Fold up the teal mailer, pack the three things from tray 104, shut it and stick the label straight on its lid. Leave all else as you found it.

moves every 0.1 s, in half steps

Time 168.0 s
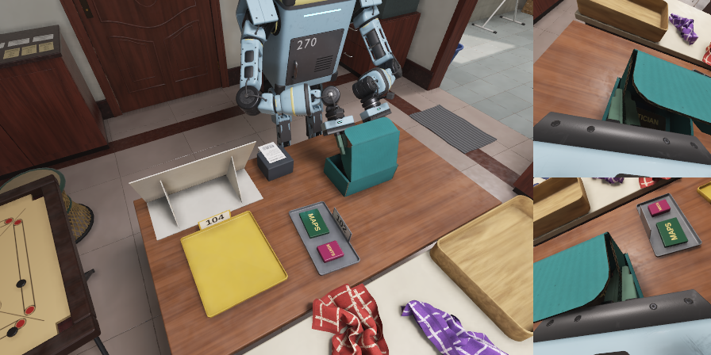C547 R567691455524568430404505471003e478663505 L611689477539560430415494448002e636671576

R495532521471508487500e480532528 L487546527465508484500e512532555
R494534519470504490500e480528528 L490548525466510481500e506530553
R495534516470502490500e486528530 L491550522468510480500e501528547
R495534512471500492500 L491542518477508485500
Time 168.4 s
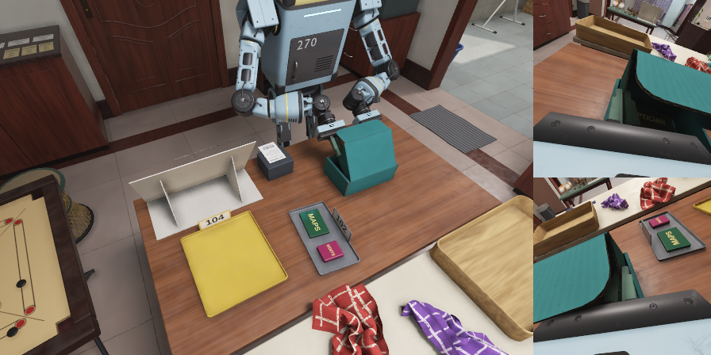C547 R565697460531544415405508470003e472670512 L610696481542532415412493454002e638678587

R494534510472500494500 L494528510492506493500
R497526508479498497500
R501516506487498500500 L498506501
R502512504496498500500
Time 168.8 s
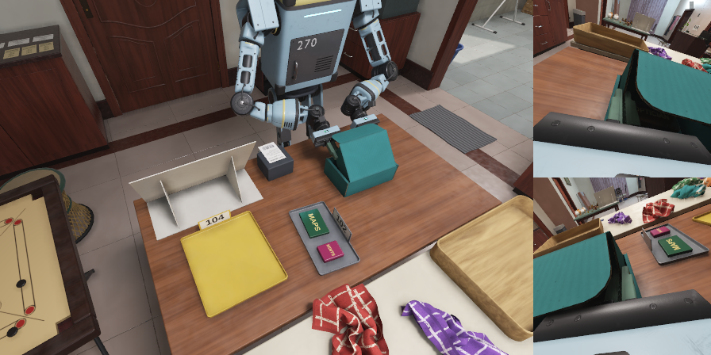C547 R564701462533528410406507468002e470674517 L609700483541527413411494456002e638679589

hold
hold
R500500500500500500500
hold
